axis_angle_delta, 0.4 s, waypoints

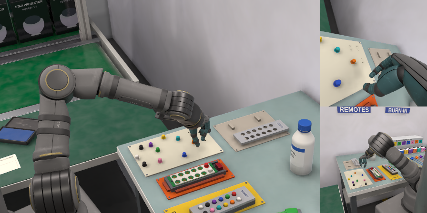R 522 70 56, 1 0 -100, 92 39 1, 8, tips 13 24 104, 13 54 105, 6 36 62. Base. Camera -159 -921 965, 41 73 -55, 84 -53 -8

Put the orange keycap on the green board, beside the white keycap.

position: 2.0 5.2 -1.5; rotation: 0.01 -0.05 -1.00 12.7; gripper: 0.8; thumb: 0.0 0.0 0.0; index: 0.0 0.1 0.0; middle: 0.0 0.0 0.0
base: 0.0 0.0 0.0
